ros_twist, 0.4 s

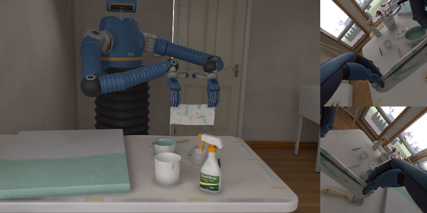R 628 -117 229, 0 0 -100, 78 -62 0, 6, tips 14 18 145, 22 39 141, 6 40 141, -10 42 138. L 753 43 225, 0 0 -100, -78 62 0, 5, tips 15 -20 145, 23 -39 141, 6 -40 142, -10 -42 138. Camera 1716 -1379 567, -68 71 -21, 72 70 2

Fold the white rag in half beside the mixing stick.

right_twist: {linear: {x: 0.041, y: 0.229, z: -0.077}, angular: {x: -0.01, y: -0.01, z: -0.05}}
right_gripper: {position: 0.000}
right_thumb: {thumb_x: 0.000, thumb_y: 0.000, thumb_z: 0.000}
right_index: {index_x: 0.000, index_y: 0.000, index_z: 0.000}
right_middle: {middle_x: 0.000, middle_y: 0.000, middle_z: 0.000}
right_ring: {ring_x: 0.000, ring_y: 0.000, ring_z: 0.000}
left_twist: {linear: {x: 0.047, y: 0.221, z: -0.077}, angular: {x: -0.01, y: 0.00, z: -0.04}}
left_gripper: {position: 0.000}
left_thumb: {thumb_x: 0.000, thumb_y: 0.000, thumb_z: 0.000}
left_index: {index_x: 0.000, index_y: 0.000, index_z: 0.000}
left_middle: {middle_x: 0.000, middle_y: 0.000, middle_z: 0.000}
left_ring: {ring_x: 0.000, ring_y: 0.000, ring_z: 0.000}
